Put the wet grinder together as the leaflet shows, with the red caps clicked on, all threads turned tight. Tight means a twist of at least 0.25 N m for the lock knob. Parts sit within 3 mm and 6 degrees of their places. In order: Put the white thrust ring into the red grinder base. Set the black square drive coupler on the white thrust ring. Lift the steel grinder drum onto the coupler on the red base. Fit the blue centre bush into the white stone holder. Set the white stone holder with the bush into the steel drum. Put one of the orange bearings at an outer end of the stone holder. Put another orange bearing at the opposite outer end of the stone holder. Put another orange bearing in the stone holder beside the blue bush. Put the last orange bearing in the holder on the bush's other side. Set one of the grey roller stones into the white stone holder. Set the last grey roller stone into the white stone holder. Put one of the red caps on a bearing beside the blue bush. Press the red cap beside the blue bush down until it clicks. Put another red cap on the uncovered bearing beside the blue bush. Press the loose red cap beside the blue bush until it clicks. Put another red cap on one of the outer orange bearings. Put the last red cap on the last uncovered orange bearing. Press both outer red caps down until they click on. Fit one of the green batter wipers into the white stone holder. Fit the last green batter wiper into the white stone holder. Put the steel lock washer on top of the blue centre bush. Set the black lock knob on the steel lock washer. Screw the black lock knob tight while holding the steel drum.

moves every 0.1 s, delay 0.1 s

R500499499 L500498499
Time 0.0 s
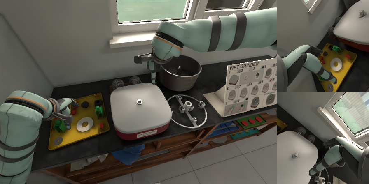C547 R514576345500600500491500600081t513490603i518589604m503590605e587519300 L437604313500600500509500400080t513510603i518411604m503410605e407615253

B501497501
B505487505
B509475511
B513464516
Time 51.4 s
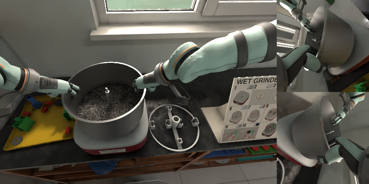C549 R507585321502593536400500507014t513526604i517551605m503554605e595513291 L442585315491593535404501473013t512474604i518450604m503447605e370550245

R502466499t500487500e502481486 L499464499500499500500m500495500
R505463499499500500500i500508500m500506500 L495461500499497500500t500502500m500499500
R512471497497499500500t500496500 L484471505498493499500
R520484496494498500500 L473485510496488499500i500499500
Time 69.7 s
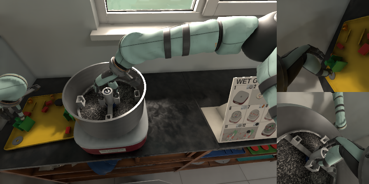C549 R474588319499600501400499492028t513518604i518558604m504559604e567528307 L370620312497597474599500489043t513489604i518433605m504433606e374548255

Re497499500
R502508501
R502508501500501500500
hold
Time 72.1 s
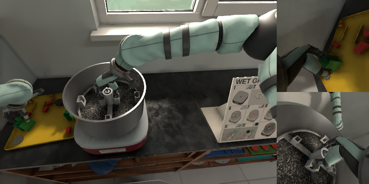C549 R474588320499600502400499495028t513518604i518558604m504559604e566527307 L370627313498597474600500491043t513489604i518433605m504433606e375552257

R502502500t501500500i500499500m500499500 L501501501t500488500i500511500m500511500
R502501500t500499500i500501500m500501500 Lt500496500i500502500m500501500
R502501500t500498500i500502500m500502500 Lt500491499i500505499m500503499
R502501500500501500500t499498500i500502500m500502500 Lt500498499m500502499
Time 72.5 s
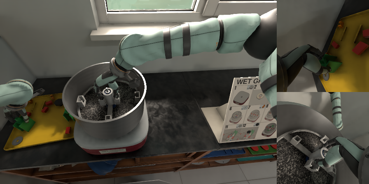C549 R474588319499600501400499495031t513516604i518559604m504560604e567526306 L370627312498597474600500491031t513483605i518439606m504439606e375552256

R502499500t499497500i500503500m500503500 L502497498t500492499i500508499m500506499
R502487500t499491500i499510501m500510501 L503493499t501486497i500511498m500507499
R502473500t500491500i499512501m500511501 L505489499t501484496
R503463500t500495500i500508501m500507501 L513491498t501483495i500511497m500506498
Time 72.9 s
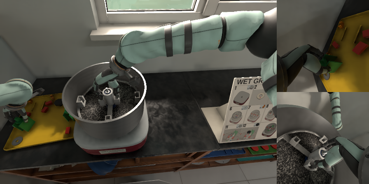C550 R474585319499600501400499496043t512511604i518566605m504567605e567525305 L371626312498597474600500491027t513481604i518442605m504441605e375552256

R507461502i500502500m500502500e504483493 L520495497
R518469510502499500500e513490494 L524497497t501484496m500507498
R529480520503499500500 L524498497
R540487529504499500500 L518502498
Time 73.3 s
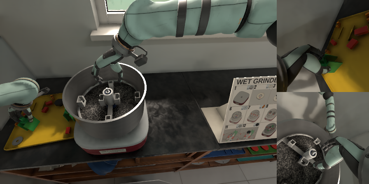C549 R480571323499600503400499495051t512508604i518571605m504571605e571519303 L380624312498597475600500491027t513481604i518442605m504441605e376551258

R548488534505499500500 L511506499
R552489536505499500500 L506506499
R552488536505499500500e524507494 L502504499
R551488536505499499500e520507494 L500502498
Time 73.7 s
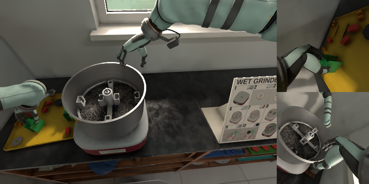C550 R500566338498599510400499494050t512508604i518570605m504571605e584523300 L383627311498597474600500491027t513481604i518442605m504441605e376552259

R550488536505499499500e515508496
R550489536505498500500e512509497
R547490533505498500500e509514501 L501499500
R537493526504499500500e503516503
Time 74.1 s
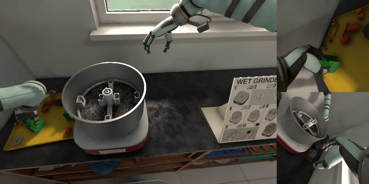C550 R522561355498598517400499491050t512508604i518570605m504571605e592525298 L383627311498597474600500491027t513481604i518442605m504441605e376552259

R525495518503500500500e500513504 Lt502483496i499510498m500506498
R512496508e499507502
R503499501501500499500 L500499498
hold
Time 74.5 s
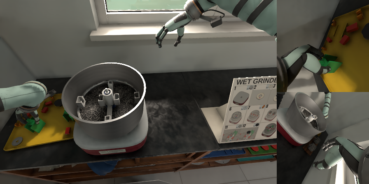C549 R531560362497598521400499490050t512508604i518570605m504571605e594531298 L383628311498597474600500491027t513481604i518442605m504441605e376553260

hold
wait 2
R500498498
R499498498 L500499498
hold
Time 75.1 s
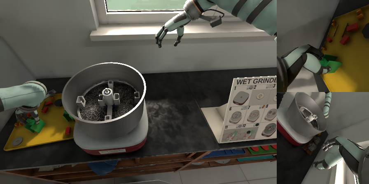C549 R530560362498598521400500490050t512508604i518570605m504571605e594531299 L383628311498597474600500491027t513481604i518442605m504441605e376553260

hold
hold
L501497499t501491498i500505499m500503499
Lt499500500i500501500m500501500
L500497499t500501500i500499500m500499500
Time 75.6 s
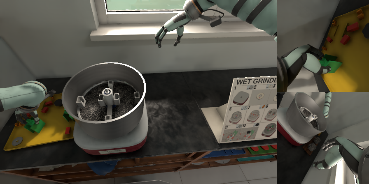C549 R530560362498598521400500490050t512508604i518570605m504571605e594531299 L383627311498597474600500491027t513481604i518441606m504441605e376552259

Lt500501500i500498500m500498500
Lt500501500i500497500m500497500
L501497499t500502500i500497500m500497500
L501490499t500506500i500493500m500494500
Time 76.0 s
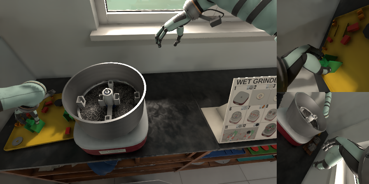C549 R530560362498598521400500490050t512508604i518570605m504571605e594531299 L383627311498597474600500491033t513484604i518438606m504438606e376552259

L501484499t500505500
L501482499i500496500
L500483499
L500490498
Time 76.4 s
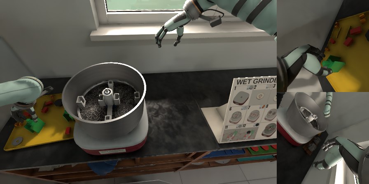C549 R530560362498598521400500490050t512508604i518570605m504571605e594531299 L383621311498597474600500491042t513488604i518433606m504433606e376549258

L501496499
hold
hold
L500498499
Lt500502500i499497500m500504498
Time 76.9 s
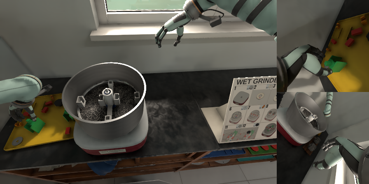C549 R530560362498598521400500490050t512508604i518570605m504571605e594531299 L383620311498597474600500491043t513489604i518433606m504433606e376548258

Lt500509501i498490501m500518489
Lt500516500i496483499m501528473
Lt500519499i496482498m501524465
Lt500514498m501513472
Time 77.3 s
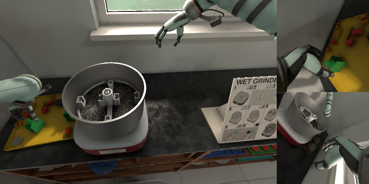C549 R530560362498598521400500490050t512508604i518570605m504571605e594531299 L383620311498597474600500491049t513500605i515420606m504456587e376548258

Lm501504485
Lm501502494
Lm500500495
L499497499t500494501i499502501
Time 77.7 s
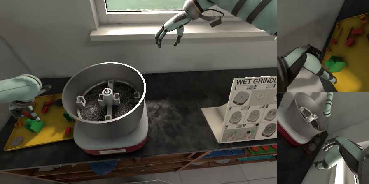C549 R530560362498598521400500490050t512508604i518570605m504571605e594531299 L383620311498597474600500491060t513510603i513411604m505464565e376548258

L493491500498498500500t500488501i499508501m500499498
L484484501496495500500t500485501i500511501
L471484502494491501500t500488500i500512500
L462490504493488501500t500489500i500512500
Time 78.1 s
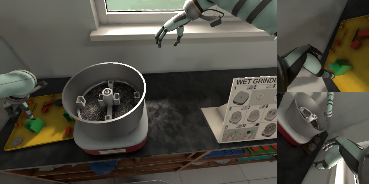C549 R530560362498598521400500490050t512508604i518570605m504571605e594531299 L378615311499595470600499496043t513498605i513421605m505463563e376547258

L463500504493489500500t500487500i500513500
L467510503493490500500t500493500i500513500
L475523501495493500500t500496500i500505500
L484532500497495500500t500498500i500504500
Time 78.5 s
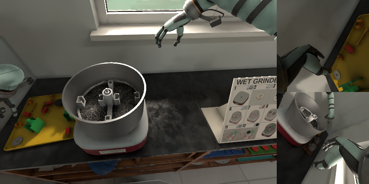C549 R530560362498598521400500490050t512508604i518570605m504571605e594531299 L362618313506591460599499513024t513486605i513436605m505463563e378549262

L491528500t500498500i500502500
L495519500500499501500t500501500i500501500
L498511499t500495499i500506499m500500499
L500505499t500498500i500501500m500500499
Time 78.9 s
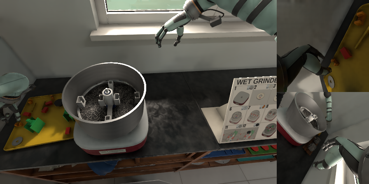C549 R530560362498598521400500490050t512508604i518570605m504571605e594531298 L358629313508590458599500517022t513485605i513438605m505463563e381557266

L501501499t500494499i500505499
Lt500500501i500498500m500500501
L501499498t500501500m500500501
hold
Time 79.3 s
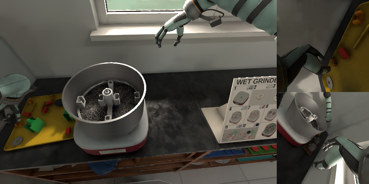C549 R530560362498598521400500490050t512508604i518570605m504571605e594531298 L358630313507591458599500516017t513481605i513440605m505463562e381559266

Li500499501
hold
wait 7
L502502500500499500500
L502507500499498500500
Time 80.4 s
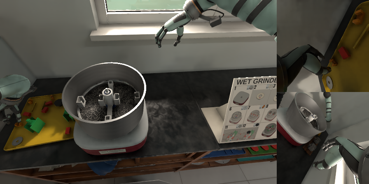C549 R530560362498598521400500490050t512508604i518570605m504571605e594531298 L358630313507591458599500516019t513483604i513438606m505463563e381559266

R501499499 L501511500
L501511499
L501506499501500501500
hold
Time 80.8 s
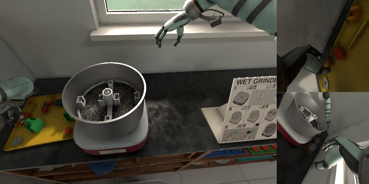C549 R530560362498598521400500490050t512508604i518570605m504571605e594531298 L359635313508590458598500518019t513483604i513438606m505463563e383562268

hold
hold
L501500499t500497500i500504500
L501501499t500495500i500506500
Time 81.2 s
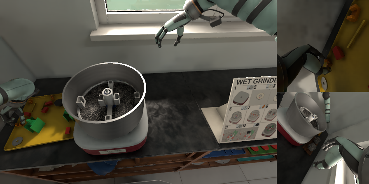C549 R530560362498598521400500490050t512508604i518570605m504571605e594531299 L359636313507591458598500518019t513483604i513439606m505463563e383562268

Li500506500
Lt500496500i500507499
Lt500496500
L501496499t500499500i500503499
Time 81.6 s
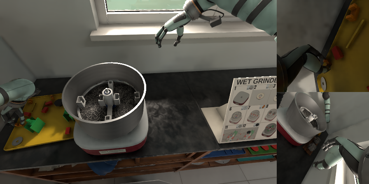C549 R530560362498598521400500490050t512508604i518570605m504571605e594531299 L359636313507591458598501518012t513479604i513444606m505463563e383563268

L503486499500501500500t500496499i501506499m500500499
L507473499500503500500t501491498i502510498m500500497
L516459499500508500500t500492498i501508498
L525450499500513500500t500494498i500506498m500500497
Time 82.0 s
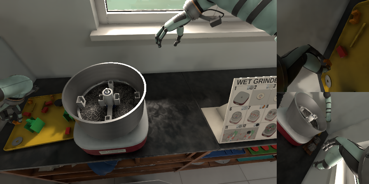C549 R530560362498598521400500490050t512508604i518570605m504571605e594531298 L361629313506591458599501514011t513478604i513446606m505463561e381559266

L534448500500517499500t501493498i501507498m500500497
L540450500499519499500t501492498i501508498
L543452500499521500500t501490498i501509498m500500497
L545453500499523500500i501510497
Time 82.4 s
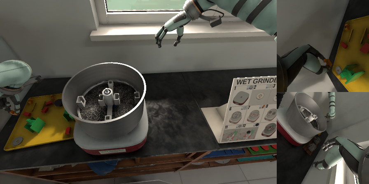C549 R530560362498598521400500490050t512508604i518570605m504571605e594531299 L375607314495591459599500488011t513478604i513446605m505463558e378545261

L545454501499523500500t501490498m500500497
L546455500499523500500
L549458500499525499500m500500498e511473506
L552462500499527499500e514473509
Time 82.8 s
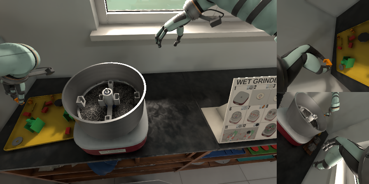C549 R530560362498598521400500490050t512508604i518570605m504571605e594531299 L394588314480591463588501453011t513478604i513446605m506463555e379534260

L555465500499528500500e514481512
L557467499499528500500t501489497m500499499e515489516
L557469499499529499500e517490517
L556471499499530499500e517492517
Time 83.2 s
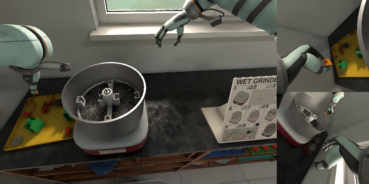C549 R530559362498598521400500490050t512508604i518570605m504571605e594530299 L417574315466590474561501421011t513478604i513446605m506463553e385525265

L557477499500530499500
L556485499500529499500
L547496499499524500500
L534508499499518500500
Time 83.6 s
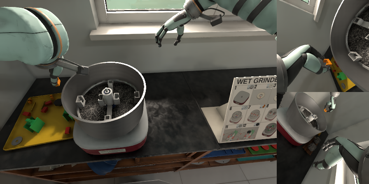C550 R530559362498598521400500490050t512508604i518570605m504571605e594530298 L441565316458590491523500403011t513478604i513446605m506462553e392522272

Re498501501 L519524499500511499500e505526516
L508535499t500492498i501508498e500533513
L502533499500501499500t500493498i501507498
L500526498t500496499i501504499
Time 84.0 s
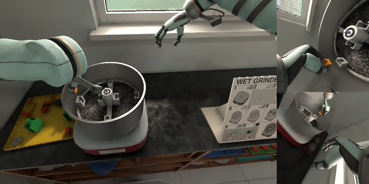C549 R530560362498598521400500490050t512508604i518570605m504571605e594531298 L448577316457590496509500400011t513478604i513446605m506462553e395531279

L500514498m500501501
L501503499m500501502
hold
hold
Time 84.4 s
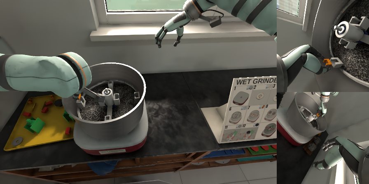C549 R530560362498598521400500490050t512508604i518570605m504571605e594531299 L448583316458591496509500400011t513478604i513445605m506463555e395536281

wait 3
L499498499
L499499499
hold
hold
